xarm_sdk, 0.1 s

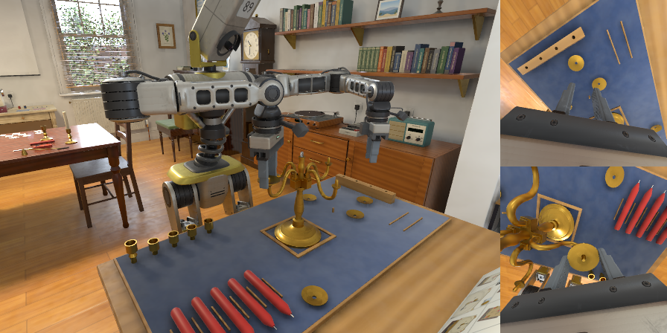R 425 -50 1042, 0 4 -100, 55 -83 -3, 53. L 424 377 1014, 0 0 -100, 77 -63 0, 33. Base. Camera 941 -453 1316, -78 52 -35, 56 83 -1
right.set_servo_cartesian([425.3, -50.5, 1042.3, -178.1, -1.0, 33.4])
right.set_gripper_position(408)
left.set_servo_cartesian([424.0, 376.6, 1013.7, -179.8, 0.1, 50.7])
left.set_gripper_position(254)
base.move(0.0, 0.0, 0.0)

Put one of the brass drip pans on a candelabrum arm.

right.set_servo_cartesian([425.7, -49.6, 1042.3, -178.1, -1.0, 33.4])
right.set_gripper_position(532)
left.set_servo_cartesian([424.0, 376.6, 1013.6, -179.7, 0.1, 50.7])
